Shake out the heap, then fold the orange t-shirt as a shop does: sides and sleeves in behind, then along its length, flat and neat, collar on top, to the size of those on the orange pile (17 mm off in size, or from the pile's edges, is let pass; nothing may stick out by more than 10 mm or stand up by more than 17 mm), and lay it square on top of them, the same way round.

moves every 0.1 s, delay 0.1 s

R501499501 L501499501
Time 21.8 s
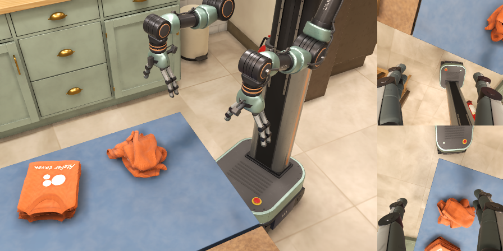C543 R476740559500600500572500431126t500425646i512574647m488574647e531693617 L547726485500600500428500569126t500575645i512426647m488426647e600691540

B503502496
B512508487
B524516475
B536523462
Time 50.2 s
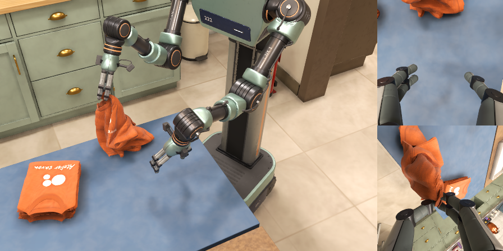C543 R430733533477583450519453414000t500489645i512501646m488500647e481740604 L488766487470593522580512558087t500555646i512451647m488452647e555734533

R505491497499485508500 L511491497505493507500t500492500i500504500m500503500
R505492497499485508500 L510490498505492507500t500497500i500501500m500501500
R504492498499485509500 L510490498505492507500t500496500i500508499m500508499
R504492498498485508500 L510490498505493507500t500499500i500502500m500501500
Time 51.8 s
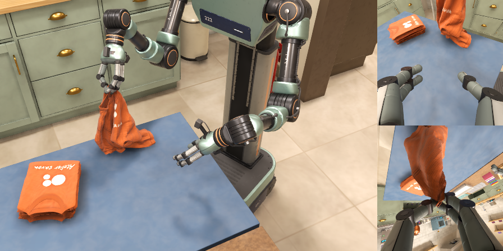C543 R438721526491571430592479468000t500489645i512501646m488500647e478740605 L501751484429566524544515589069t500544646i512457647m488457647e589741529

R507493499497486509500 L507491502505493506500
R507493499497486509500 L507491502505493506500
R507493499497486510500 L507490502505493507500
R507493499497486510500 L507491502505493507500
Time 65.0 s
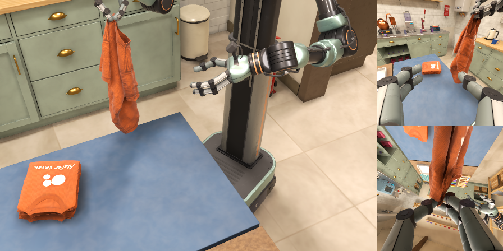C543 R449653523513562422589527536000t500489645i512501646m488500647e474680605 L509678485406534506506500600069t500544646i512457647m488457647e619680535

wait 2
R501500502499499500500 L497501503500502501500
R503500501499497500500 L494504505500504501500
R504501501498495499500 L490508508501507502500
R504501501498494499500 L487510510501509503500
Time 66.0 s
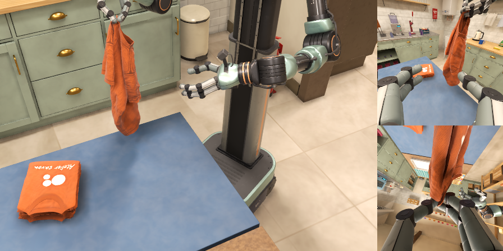C543 R452654523523558422585527545000t500489645i512501646m488500647e472681608 L501684491407528524525499597069t500544646i512457647m488457647e603686537

R506501500497493499500 L487511511501510503500
R506501500497493499500 L486511511501510503500
R507501500497493499500 L486510511501510503500
R507502500497493499500 L485510511501510503500
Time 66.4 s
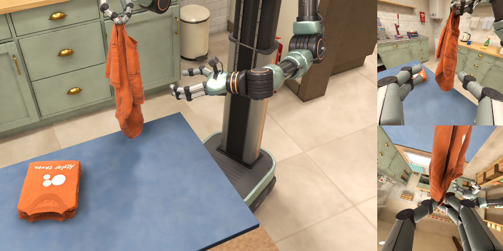C543 R455655522532554422580528552000t500489645i512501646m488500647e471681610 L495689495411523538539499592069t500544646i512457647m488457647e593687537

R506501500497493499500 L486511511500510503500
R506501501498493499500 L486511511500510503500
R505501501498494499500 L489508509501508503500
R504500501498496500500 L492505507501506502500
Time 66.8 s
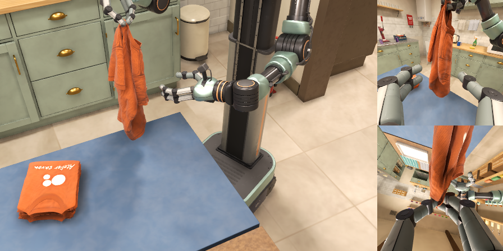C543 R458656522540551424575529559000t500489645i512501646m488500647e470681611 L489694499416519551552500586069t500544646i512457647m488457647e583686536

R503500501
R502499501500499500500
L501499501
hold
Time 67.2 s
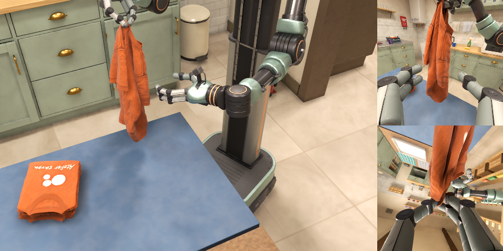C543 R458656521542550424574529561000t500489645i512501646m488500647e470681611 L488695501418517554555500583069t500544646i512457647m488457647e581686535

hold
hold
hold
hold
hold
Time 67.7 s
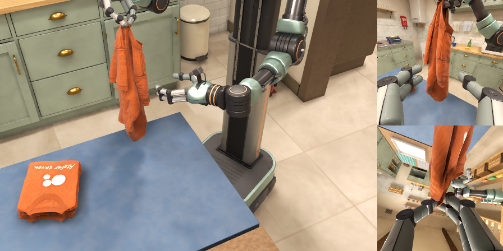C543 R458656521542550424574529561000t500489645i512501646m488500647e470681611 L488695501418517554555500584069t500544646i512457647m488457647e580686535

hold
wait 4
L500499502
L497500505
L492500508
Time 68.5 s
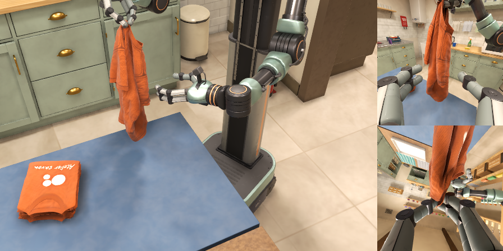C543 R458656521542550425574529561000t500489645i512501646m488500647e470681611 L488695501418517554555500584069t500544646i512457647m488457647e580686536

L486500512
L482500515
L480500517
L479500517
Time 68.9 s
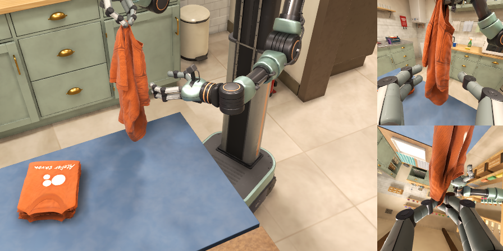C543 R458656521542550425574529561000t500489645i512501646m488500647e470681611 L482696505418517554555500583069t500544646i512457647m488457647e575687539

L479500517
L481501516
L481501516
L481501516
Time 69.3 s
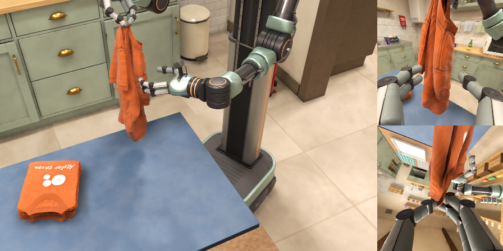C543 R458656521542550424574529561000t500489645i512501646m488500647e470681611 L473697512418517554555500584069t500544646i512457647m488457647e569688544

L484500513
L489500510
L494499506
hold
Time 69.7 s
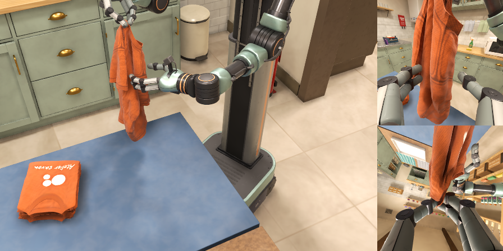C543 R458656521542550424574529561000t500489645i512501646m488500647e470681611 L466697517418517554555500584069t500544646i512457647m488457647e565687547

hold
hold
hold
hold
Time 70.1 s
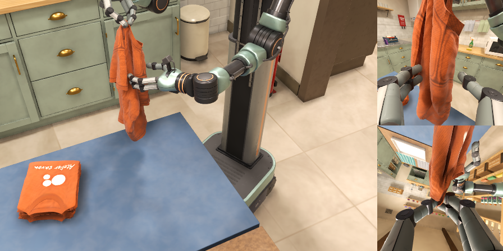C543 R458656521542550424574529561000t500489645i512501646m488500647e470681611 L466697517418517554555500584069t500544646i512457647m488457647e565687547

L502499501
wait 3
L500499502t500495500i500505500m500505500
L498500503
L497500503i500505500m500505500
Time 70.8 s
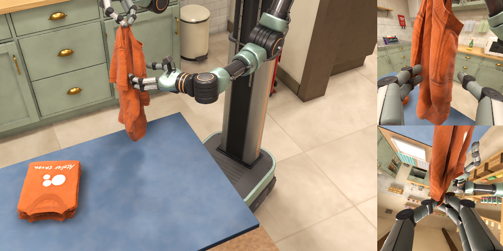C543 R458656521542550424574529561000t500489645i512501646m488500647e470681611 L466697517418517554555500584063t500541646i512460647m488460647e565688547

L498499503t500495500i500505500m500505500
Lt500495500i500505500m500505500
Lt500495500i500505500m500505500
L501499501t500495500i500505500m500505500
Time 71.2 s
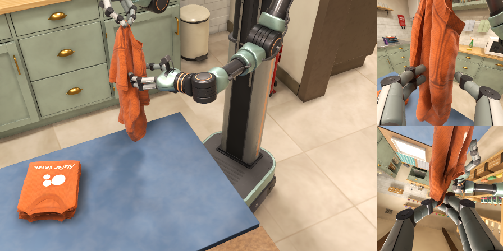C543 R458656521542550424574529561000t500489645i512501646m488500647e470681611 L465697517418517554555500584052t500535646i512466647m488466647e565687547

Lt500495500i500505500m500505500
Lt500495500i500505500m500505500
Lt500494500i500505500m500505500
Lt500494500i500506500m500505500
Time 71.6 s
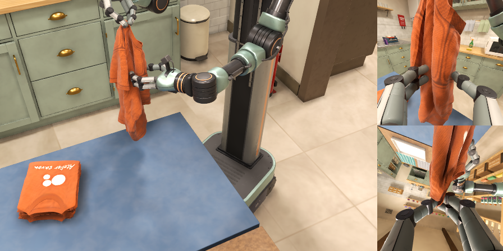C543 R458656521542550424574529561000t500489645i512501646m488500647e470681611 L465697517418517554555500584041t500529646i512471647m488471647e564687547

Lt500494500i500506500m500505500
Lt500494500i500506500m500505500
Lt500494500i500506500m500505500
Lt500494500i500506500m500505500
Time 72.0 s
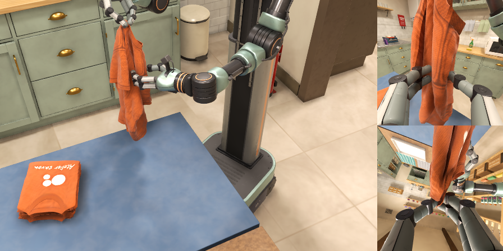C543 R458656521542550424574529561000t500489645i512501646m488500647e470681611 L465697517418517554555500584027t500522646i512478647m488477647e564687547

Lt500494500i500506500m500505500
Lt500494500i500506500m500505500
Lt500494500i500506500m500506500
Lt500494500i500506500m500506500
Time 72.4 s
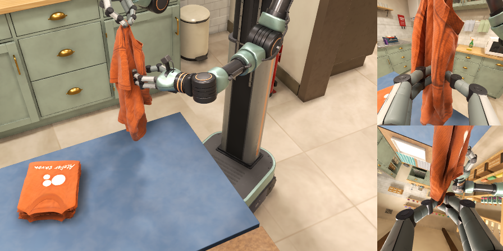C543 R458656521542550424574529561000t500489645i512501646m488500647e470681611 L465697517418517554555500584014t500515646i512485647m488483647e564687547

Lt500494500i500506500m500506500
Lt500494500i500506500m500506500
Lt500494500i500506500m500506500
Lt500494499i500507499m500506499
